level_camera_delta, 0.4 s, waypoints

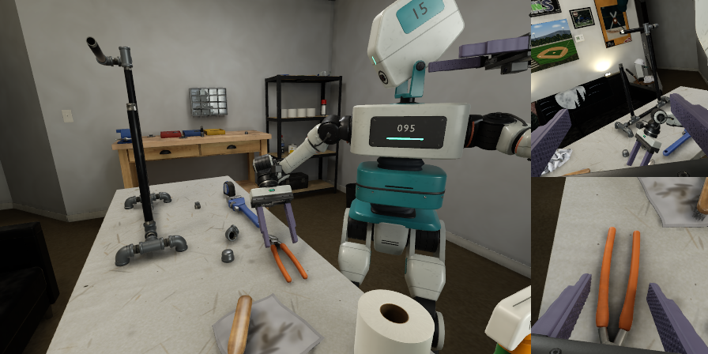R 36 378 678, 18 74 -65, -96 0 -26, 72. L 437 -97 666, -99 7 13, 14 9 99, 128. Camera 424, -1 26 96, 100 2 0

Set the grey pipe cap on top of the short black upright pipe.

R502525494500500500500 L500500500
